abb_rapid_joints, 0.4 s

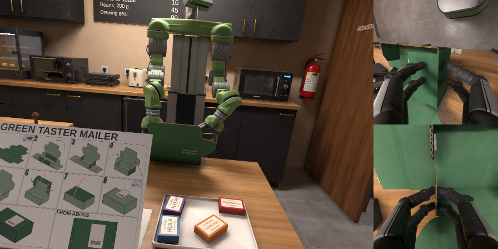R joints -10 20 49 24 33 -107 -47, 632 -106 842, 9 0 -100, -1 100 0, 0, tips 19 -6 146, 18 7 146, -18 7 146, -18 -7 146. L joints 5 -6 67 36 71 -121 -50, 535 117 856, 1 -49 -87, 0 87 -49, 43, tips 19 30 147, 18 -29 146, -18 -30 147, -18 30 147. Torso joints 711. Base. Camera 1579 86 1243, -96 -4 -28, -6 100 8
T_ROB_R: MoveAbsJ [-9.8,19.9,49.0,24.4,33.3,-106.8,-46.6], vmax, fine, tool0;
T_ROB_R: g_MoveTo 0.0;
T_ROB_R: Set_thumb [18.5,-6.4,145.9];
T_ROB_R: Set_index [18.4,7.5,145.8];
T_ROB_R: Set_middle [-18.4,6.9,146.4];
T_ROB_R: Set_ring [-18.4,-7.0,145.9];
T_ROB_L: MoveAbsJ [5.4,-6.5,66.6,36.4,71.3,-121.1,-50.0], vmax, fine, tool0;
T_ROB_L: g_MoveTo 43.2;
T_ROB_L: Set_thumb [18.6,29.8,146.7];
T_ROB_L: Set_index [18.4,-29.4,146.4];
T_ROB_L: Set_middle [-18.4,-29.9,146.9];
T_ROB_L: Set_ring [-18.4,30.1,146.9];
Set_torso [711.1];
Set_base [0.0,0.0,0.0];

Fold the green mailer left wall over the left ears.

T_ROB_R: MoveAbsJ [-11.3,0.0,57.1,41.1,26.6,-98.0,-49.1], vmax, fine, tool0;
T_ROB_R: g_MoveTo 0.4;
T_ROB_R: Set_thumb [18.5,2.4,142.0];
T_ROB_R: Set_index [18.4,-5.4,139.3];
T_ROB_R: Set_middle [-18.4,-6.9,139.7];
T_ROB_R: Set_ring [-18.4,6.2,139.3];
T_ROB_L: MoveAbsJ [5.4,-6.5,67.4,35.5,70.7,-121.1,-50.1], vmax, fine, tool0;
T_ROB_L: g_MoveTo 40.2;
T_ROB_L: Set_thumb [18.6,29.9,146.7];
T_ROB_L: Set_index [18.4,-25.7,146.5];
T_ROB_L: Set_middle [-18.4,-28.9,145.9];
T_ROB_L: Set_ring [-18.4,29.8,146.5];
Set_torso [707.8];
